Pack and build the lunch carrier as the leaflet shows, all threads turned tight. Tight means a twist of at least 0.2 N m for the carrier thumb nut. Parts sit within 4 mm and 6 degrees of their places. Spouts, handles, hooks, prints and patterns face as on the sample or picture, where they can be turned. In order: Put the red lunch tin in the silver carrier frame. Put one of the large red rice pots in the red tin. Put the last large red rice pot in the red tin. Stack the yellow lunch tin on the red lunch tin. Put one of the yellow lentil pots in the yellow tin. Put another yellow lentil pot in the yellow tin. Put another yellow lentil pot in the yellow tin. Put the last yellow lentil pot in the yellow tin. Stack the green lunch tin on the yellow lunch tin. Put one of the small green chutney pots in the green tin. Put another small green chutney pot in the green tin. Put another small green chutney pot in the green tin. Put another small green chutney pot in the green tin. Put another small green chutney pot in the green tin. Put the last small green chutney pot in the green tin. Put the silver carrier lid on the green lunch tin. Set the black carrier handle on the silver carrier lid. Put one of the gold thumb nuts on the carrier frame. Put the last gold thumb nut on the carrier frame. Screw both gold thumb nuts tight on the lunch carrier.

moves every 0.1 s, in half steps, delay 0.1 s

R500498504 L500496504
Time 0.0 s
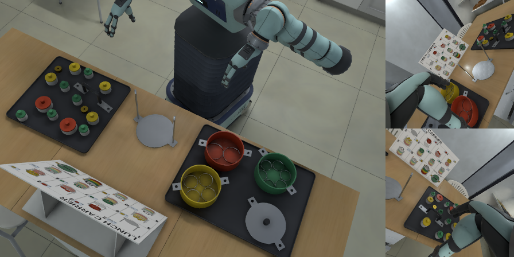C560 R456718474500600500431500428081t513490603i518589604m503590605e430680553 L548711423500600500569500572081t513510603i518411604m503410605e629703437

Rm500499500
Ri498500500m500484499
R500496502i496500500m500463488
Ri496500500m501452468
Ri497500500m502463463
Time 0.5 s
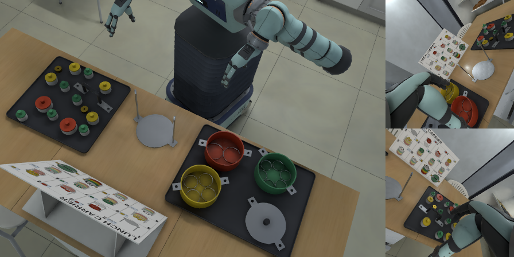C560 R456718474500600500431500428074t513490603i515589604m503564600e429680553 L548711423500600500569500572081t513510603i518411604m503410605e629703437

Rm502482471
Rm501495487
Rm500498494
Rm500500496
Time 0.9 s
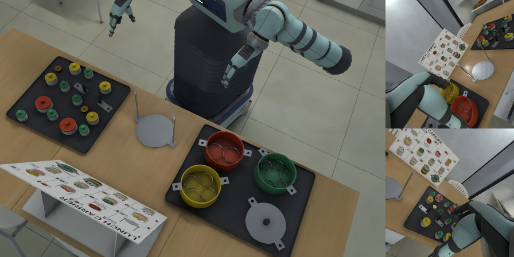C560 R456718474500600500431500428061t513490603i513589604m505537566e430680553 L548711423500600500569500572081t513510603i518411604m503410605e629703437

R493498505t500506501i499495501
R485502508t500511501i499489501
R464506512500502500500t500512501i500488501
R444510516500506500500t500513500i500487500
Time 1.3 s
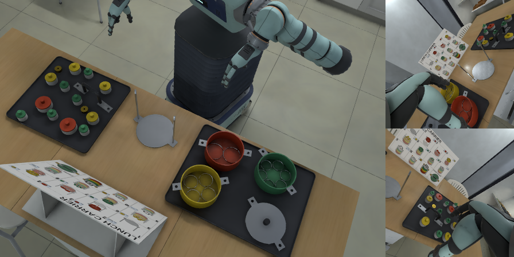C560 R454719475500600500430500428049t513497604i512581605m505537563e429680554 L548711423500600500569500572081t513510603i518411604m503410605e629703437

R423514520500506500500t500512500i500488500
R411516523498506500500t500512500i500488500
R405518526498508500500t500509500i500491500
R405520526500508502500t500510499i501491499m500500499
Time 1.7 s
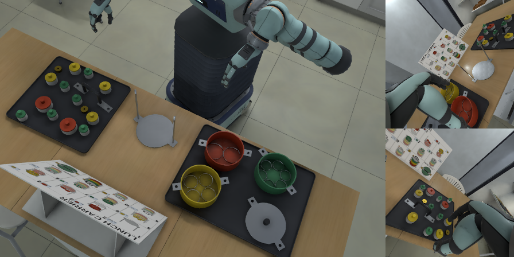C560 R436723479501600500427500432028t513511605i513566605m505537563e425685563 L548711423500600500569500572081t513510603i518411604m503410605e629703437

R405520526500508502500t500499500i500498500
R405518524500508502500t500502500i500497500
R405518524500506500500t500502500
R405520526500506500500t501513498i501488498m500500499
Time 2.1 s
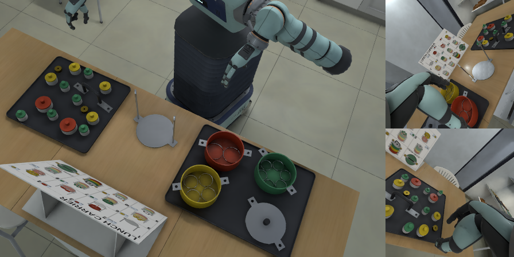C560 R415727484500600500423500436022t513515604i513562605m505537562e423690573 L548711423500600500569500572081t513510603i518411604m503410605e629703437

R405520526500508502500t500502500i500499500m500500501
R407518524500508502500t500506499i500494499m500499500
R407522524498508502500t499497501i499505501m500500501
R409528524498510502500
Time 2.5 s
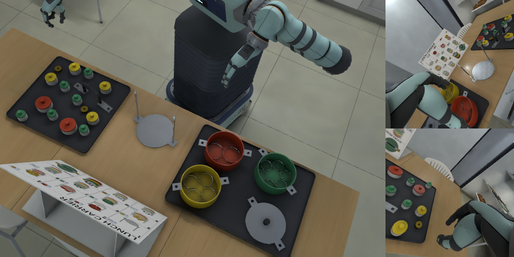C560 R394732489501600500420501440012t513521604i513556605m505536562e421694577 L548711424500600500569500572081t513510603i518411604m503410605e629703437

R417542521500510502500
R430560517
R450570513t500499500
R471572509
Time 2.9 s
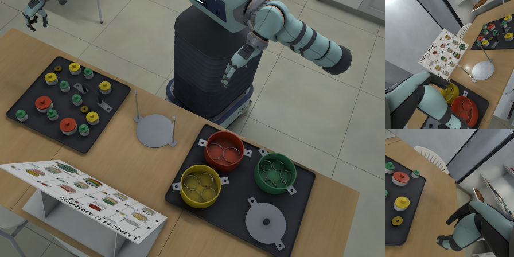C560 R376744493500600500417500444016t513519605i513560605m505537562e420700577 L548711424500600500569500572081t513510603i518411604m503410605e629703437

R487558505
R498536502
R502518500
hold
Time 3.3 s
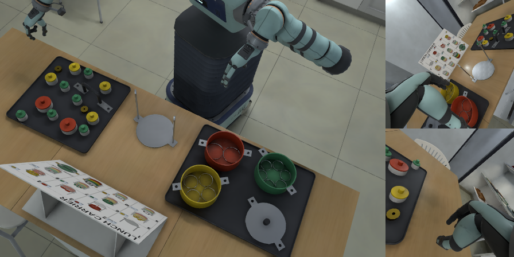C560 R373755494500600500417500444017t513519604i513560605m505537562e419705577 L548711424500600500569500572081t513510603i518411604m503410605e629703437

hold
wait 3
R504494502
hold
R502494502
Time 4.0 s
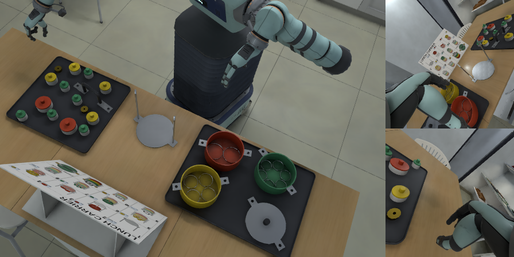C560 R373756494500600500417500444017t513519604i513560605m505537562e419706577 L548711424500600500569500572081t513510603i518411604m503410605e629703437

hold
hold
hold
Re501490492
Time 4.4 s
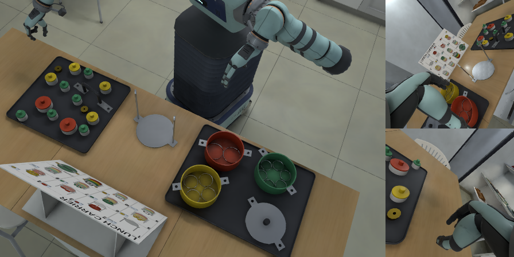C560 R373755494500600500417500444017t513519604i513560605m505537562e419705577 L548711424500600500569500572081t513510603i518411604m503410605e629703437

Re503476490
Re505470490
Re505468487
Re506468485
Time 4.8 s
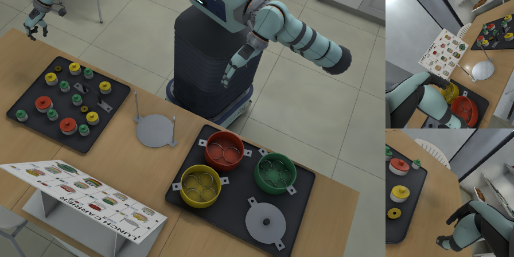C560 R373755494500600500417500444017t513519604i513560605m505537562e420701577 L548711424500600500569500572081t513510603i518411604m503410605e629703437

hold
hold
L502496502
hold
hold
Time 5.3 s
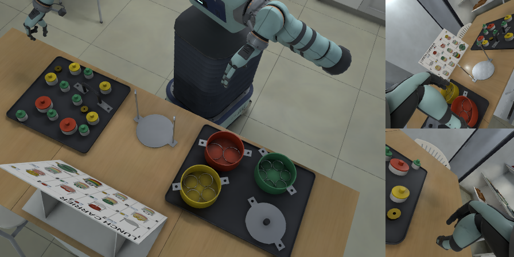C560 R373755494500600500417500444017t513519604i513560605m505537562e421696575 L548711424500600500569500572081t513510603i518411604m503410605e629703437

R502488502e500500496 L504490502e502490502
R504472502e502496500 L506476505498500502500e507472509
R504458504498500500500e504488500 L505462507e511452513
R504462504e507486495 L503462506500500500500e509446513
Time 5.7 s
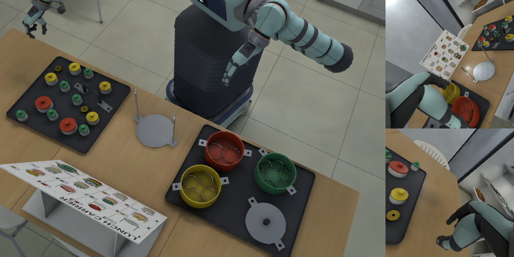C560 R373751494500600500417500444017t513519604i513560605m505537562e421696576 L548708424499600499569501572081t513510603i518411604m503410605e630701438

R500482502e503498490 L500478500e505458509
R498502498e499512490 L496496496
R498508498
hold
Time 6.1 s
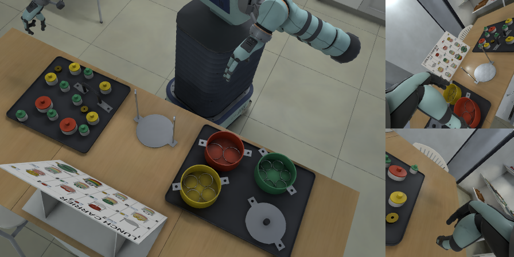C560 R373749494500600499417500444017t513519604i513560605m505537562e422694576 L548704424500600500569500572081t513510603i518411604m503410605e632693440

R502492502500500500500 L502494504500500500500
hold
L506496505 B501501502
B504504512
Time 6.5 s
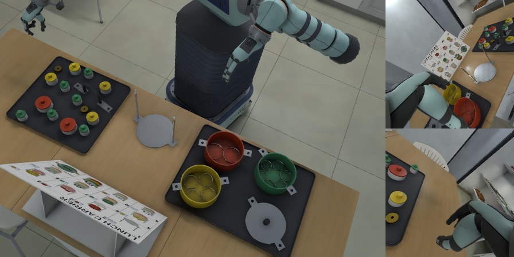C560 R373748494500600500417500444017t513519604i513560605m505537562e422695576 L548704424500600500569500572081t513510603i518411604m503410605e631693440

B510509528
B516514544
B520518555
B522520563
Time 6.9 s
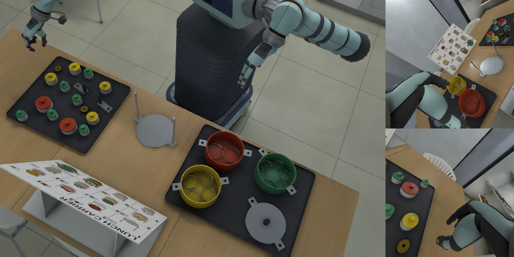C560 R380749469500600499423500436017t513519604i513560605m505537562e420695559 L561704417500600500562500579081t513510603i518411604m503410605e640693441

B522521564
L503494506 B521520561
B518517552
B513513539
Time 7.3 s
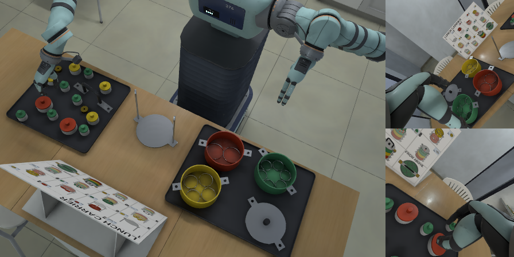C560 R400749423500600500437500423017t513519604i513560605m505537562e422695520 L588704406500600500546500589081t513510603i518411604m503410605e661694445

B508507522
hold
hold
hold
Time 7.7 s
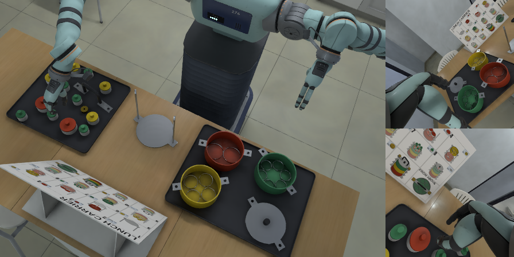C560 R408748411500600500441500419017t513519604i513560605m505537562e425694505 L596704404500600500541500591081t513510603i518411604m503410605e669693448

hold
hold
hold
hold
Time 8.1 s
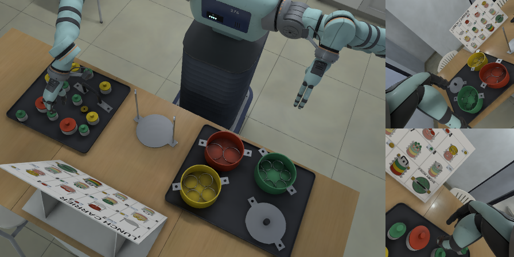C560 R408749411500600500441500419017t513519604i513560605m505537562e425695505 L596704404500600500541500591081t513510603i518411604m503410605e669693448

hold
L498494504
R502498500 L496496502498502502500t500498501i500502501m500503500
R504512498 L490504499496508504500t500492501i500508501m500508500
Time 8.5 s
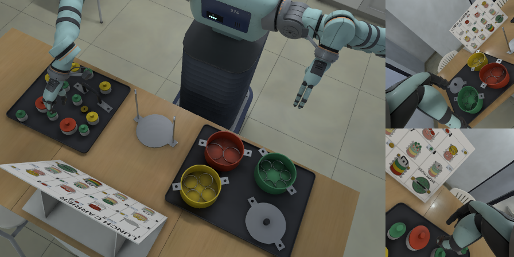C560 R408748411500600500441500419017t513519604i513560605m505537562e425695505 L595704404500600500541500591081t513510603i518411604m503410605e669693448

R506532499 L484516498493512507500t500489501i500511501m500512500
R508548497 L472532497489520511500t500488500i500512500m500512500
R506554497 L464544494486526515500t500488500i500511500m500512500
R504542500 L460550494484526516500t500488500i500511500m500512500
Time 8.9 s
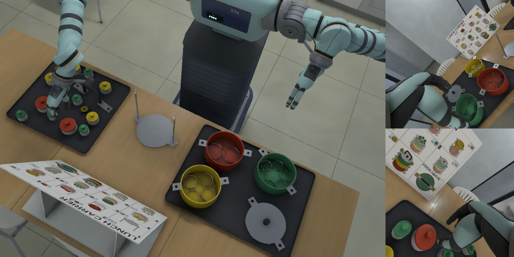C560 R409757410500600500441500419017t513519604i513560605m505537562e425698503 L590710403493600494552509585062t513498604i518424605m504423605e670697448

R502526502 L458552494484528516500t500487500i500512500m500512500
R502510502 L458552494484528516500t500487500i500511500m500512500
L460550494482528516500t500496500i500502500m500501500
L460550494482530516500t501486498i500509499m500504499e491586493
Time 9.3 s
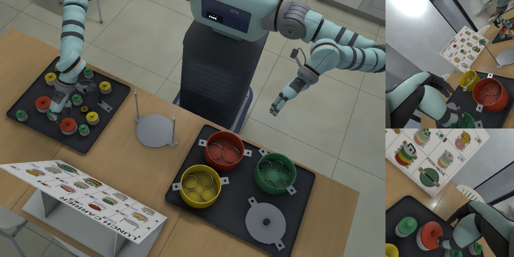C560 R409762410500600500441500419017t513519604i513560605m505537562e425701502 L580722400479597485566525571035t513484605i518437605m504437605e670710447

L462550494484528516500t500499500i500504500m500503500e483596494
L468546495484528516500t500496499i500505499m500503499
L472542495484528516500t501485496i500511497m500508498
L478540498484526516500t499500500i500501500m500501500
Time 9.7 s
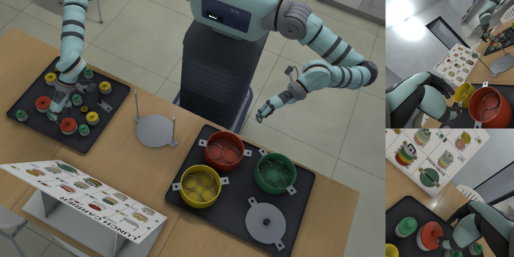C560 R409762410500600500441500419017t513519604i513560605m505537562e426701502 L572733398464591479575542551026t513479604i518442605m504440605e668730447

L482542498487524513500t500491498i500506499m500503500
L480554496493514507500t499509502i500494501m500498501
L478568496i500495501m500499501
R500498502 L482576498e472558519
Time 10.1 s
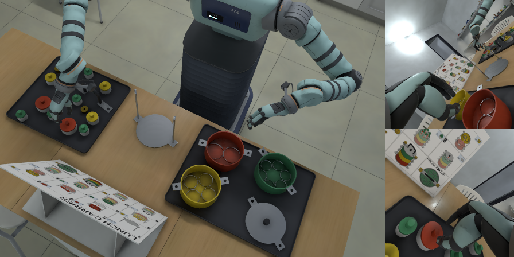C560 R409762410500600500441500419017t513519604i513560605m505537562e426701502 L567744397453586478578551537018t513474603i518445604m504442605e663746450

L488574501e473556523
L494554501498500500500
L498530502
L502514502
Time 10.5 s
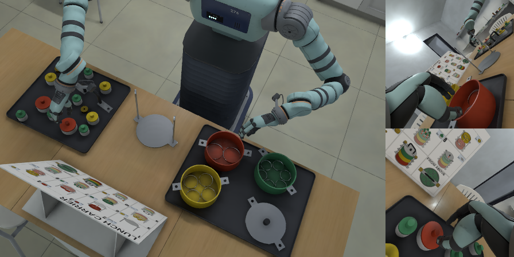C560 R409763410500600500441500419017t513519604i513560605m505537562e425701502 L564758397453586478577552536027t512480604i518441605m504441605e658757456

hold
hold
L500496500
L500498500
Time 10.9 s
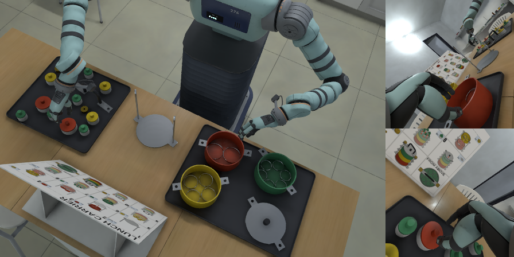C560 R409763410500600500441500419017t513519604i513560605m505537562e425701502 L564760397453586478578552536027t512480604i518441605m504441605e658758457

L502504500
L502514500
L500526500
L502538498502500500500
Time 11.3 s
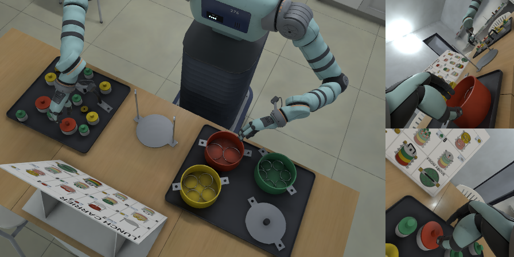C560 R409763410500600500441500419017t513519604i513560605m505537562e425701502 L564763396453586478577552536027t512480604i518441605m504441605e657758457

L502544498
L502542500t500497500i500503500m500503500
L500530502t500495500i500505500m500505500
L500518502i500505500m500505500
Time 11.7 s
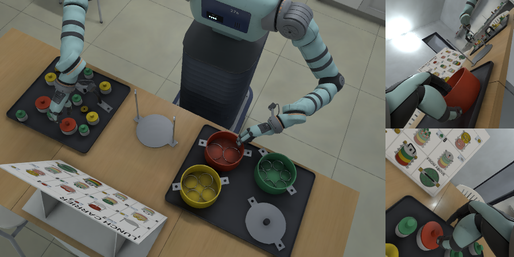C560 R409763410500600500441500419017t513519604i513560605m505537562e425701502 L564772396453586479577551537024t512479604i518442605m504442605e656762461

L502508502t500496500i500505500m500505500
Lt501497499i500502499m500501499
Lt501487496i500509497m500503498
Lt502483494i499511496m500504498
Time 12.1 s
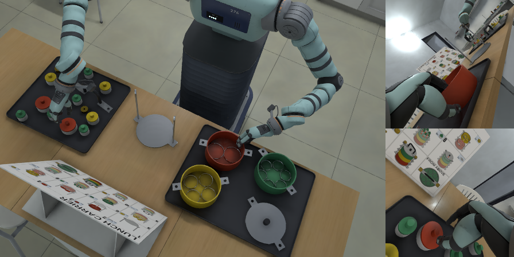C560 R409763410500600500441500419017t513519604i513560605m505537562e425701502 L564774396453586478577551537015t513474604i518447605m504447605e655763462

Lt503477490i499515494m500507497
Lt503480490i499514494m500507497
L500496502t503480490i499516493m500508497
Li500517493
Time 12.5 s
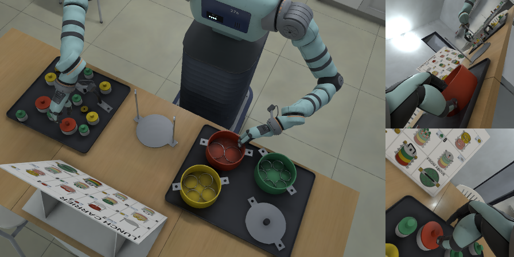C560 R409763410500600500441500419017t513519604i513560605m505537562e425701502 L565774396454586479578551537000t514463601i517453603m503451603e655763462

Lt502480489i499517492m501509497
Lt502478489i498517492m501510496
L502486502t503478488i501518491m501510496e494502497
L502474502
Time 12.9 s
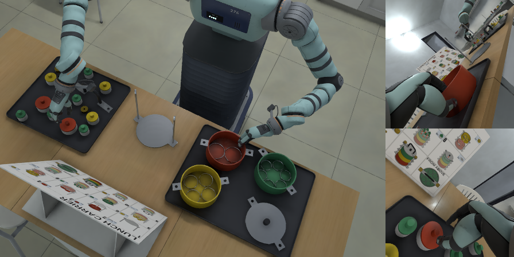C560 R409763410500600500441500419017t513519604i513560605m505537562e425701502 L565774396454586479578551537000t513463601i515453603m504452604e655763462

L500466502
L500466502
L500478502
hold
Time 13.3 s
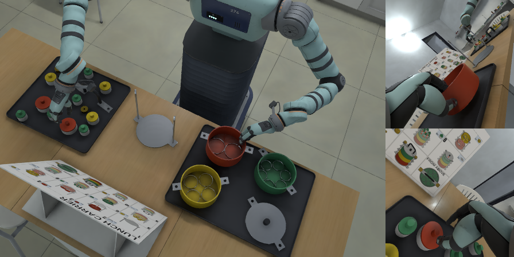C560 R409763410500600500441500419017t513519604i513560605m505537562e425701502 L564768396454586479578551537000t513463601i517454604m505452605e656761460

hold
L502496502
hold
L502494502
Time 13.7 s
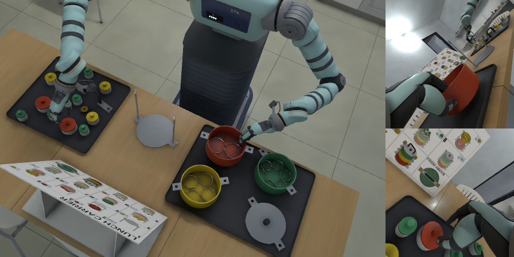C560 R409763410500600500441500419017t513519604i513560605m505537562e425701502 L564768396454586479578551537000t513463601i517454604m505452605e656761460

hold
L502494502t504478488m499511495
hold
hold
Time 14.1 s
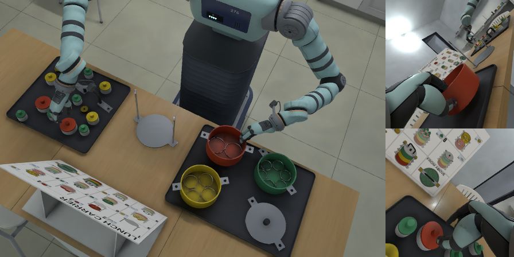C560 R409763410500600500441500419017t513519604i513560605m505537562e425701502 L565768396454586479578551537000t513463601i517454604m503452605e656760459

hold
L502484502
L500470504
L496450504
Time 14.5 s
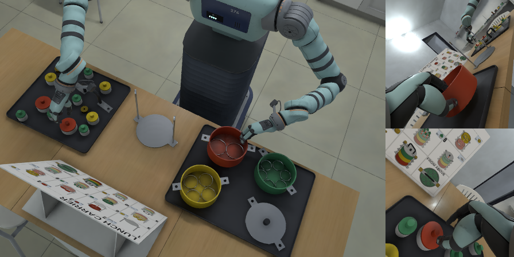C560 R409763410500600500441500419017t513519604i513560605m505537562e425701502 L565766396454586479578551537000t514464602i517454604m502453605e657760459

L491428505
L483412506e495470449
L471404509
L459406512498502502500
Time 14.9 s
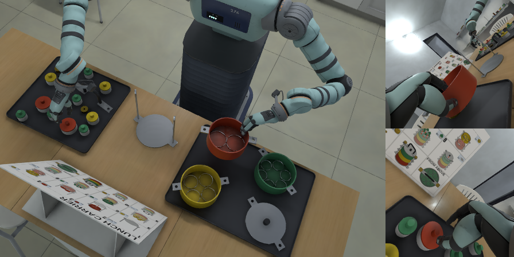C560 R409763410500600500441500419017t513519604i513560605m505537562e425701502 L562750397454586479578551537000t514464602i517454604m502453604e658754451

L448412515500506502500
L438418517500512502500e454456419
L430426519500518502500e442460421
L423436520500518500500e429464426
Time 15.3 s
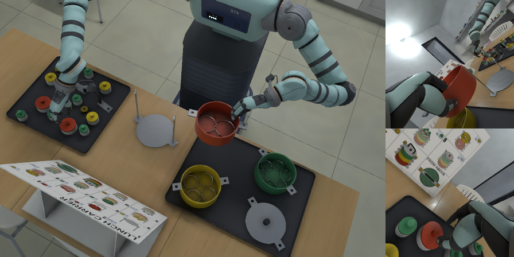C560 R409763410500600500441500419017t513519604i513560605m505537562e425701502 L549732400453586481580551532000t514464602i517454604m502453604e652743435

L419442522500516500500e421470431
L415444523502516502500e414472436
L415446523502516502500t502478488i499518491m502509494e407472444
L415446523500516502500e404472454
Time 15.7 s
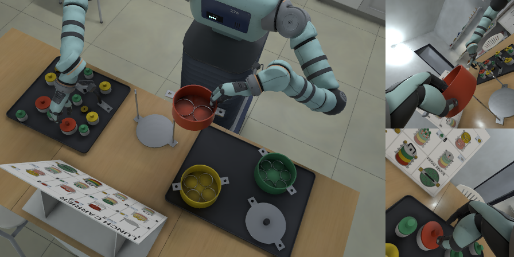C560 R409763410500600500441500419017t513519604i513560605m505537562e425701502 L531720404452587488584550523000t514464602i517454604m502453604e636735419

L415450525500516502500e403474463
L419464523502518502500e410484474
L427484520502518502500e421498485
L442510516e440516498
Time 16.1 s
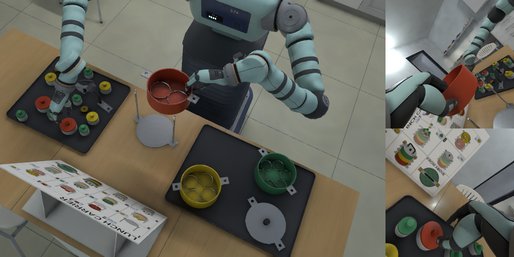C560 R409763410500600500441500419017t513519604i513560605m505537562e425701502 L513712409451587495586549513000t514464602i518454604m504453604e616728411

L456532513500504502500e459532506
L473548509
L485552506
L496542504
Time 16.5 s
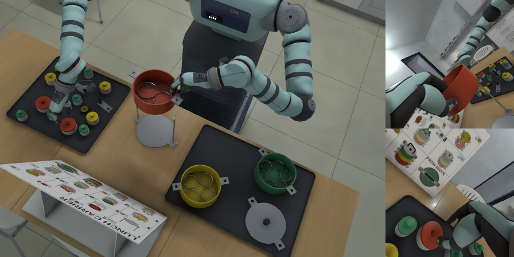C560 R409763410500600500441500419017t513519604i513560605m505537562e425701502 L504720411451587497586549510000t513464602i518454604m504452604e607733411

L502526502
L502510502
hold
hold
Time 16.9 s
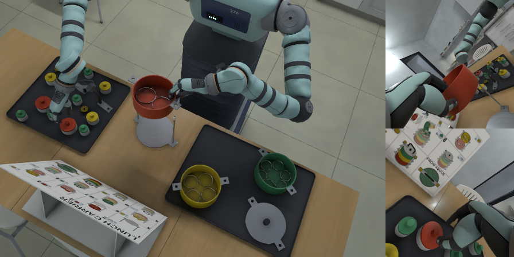C560 R409763410500600500441500419017t513519604i513560605m505537562e425701502 L503726411451587497586549510000t513464602i518454604m504452604e607738413

L504496502
hold
L502494500502504500500
L502496498504510498500
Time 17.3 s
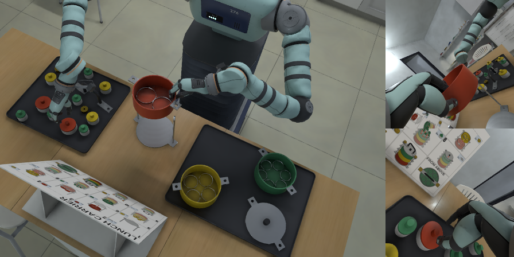C560 R409763410500600500441500419017t513519604i513560605m505537562e425701502 L503726411451587497586549510000t513464602i518454604m504452604e607738413

L504508498502508498500
L504522500
L502536502500502500500
L502542502
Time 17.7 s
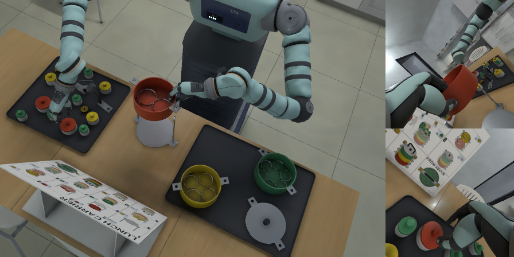C560 R409763410500600500441500419017t513519604i513560605m505537562e425701502 L503730410452588501588548506000t513464602i518454604m504452604e608739413

L502536500
L504524500
L504510502
hold
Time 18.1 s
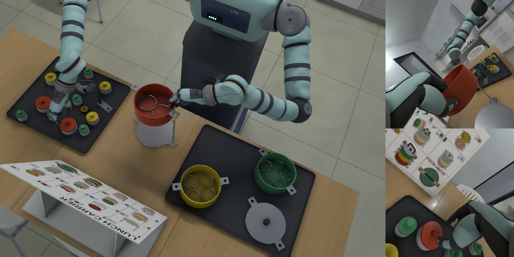C560 R409763410500600500441500419017t513519604i513560605m505537562e425701502 L503738410452588501588548506000t513464602i518454604m504452604e609744416

hold
Lm500511494
L502496502
L502500502502498502500
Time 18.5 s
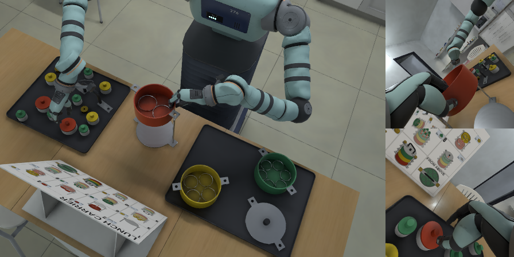C560 R409763410500600500441500419017t513519604i513560605m505537562e425701502 L503738410452588501588548506000t513464602i518454604m503453604e609744416

L500506502
L500510502502500500500
L502512502
L504510502
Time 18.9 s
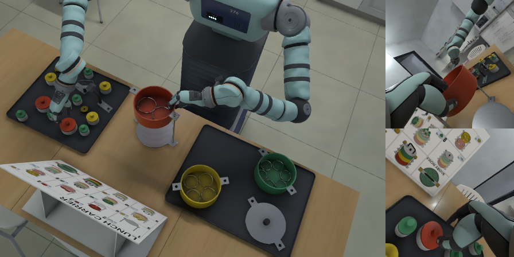C560 R409763410500600500441500419017t513519604i513560605m505537562e425701502 L503740410452588502588547507000t513464602i518454604m502453604e609746417

L504508502
L502504500
hold
hold
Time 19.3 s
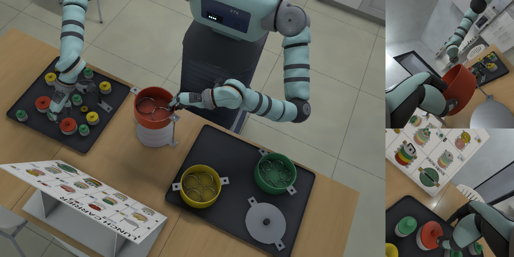C560 R409763410500600500441500419017t513519604i513560605m505537562e425701502 L503743410452588502588548507000t513464602i518454604m502453604e610747418

hold
L504490502
L504484502t502479489e494500499
L502480502
